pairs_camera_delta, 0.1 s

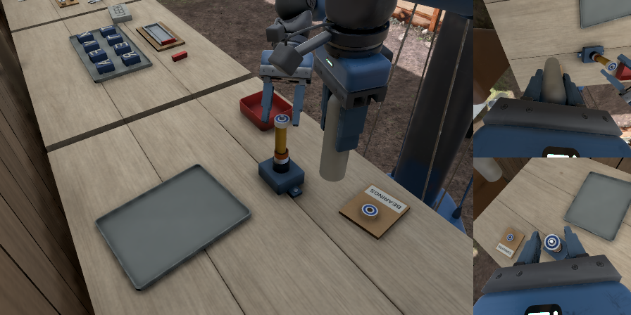R 84 -75 700, -12 99 -2, -97 -12 23, 47. L 139 -36 500, 7 73 68, -23 -65 72, 37. Base. Camera 591, -7 -74 -67

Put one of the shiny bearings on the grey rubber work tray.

R: position x=+0 y=-1 z=+0 | L: position x=+0 y=-3 z=+0 rotation rx=-0.1 ry=+0.0 rz=+0.1 grip=-10 | base forward=+0 left=+0 turn_left=+0.0
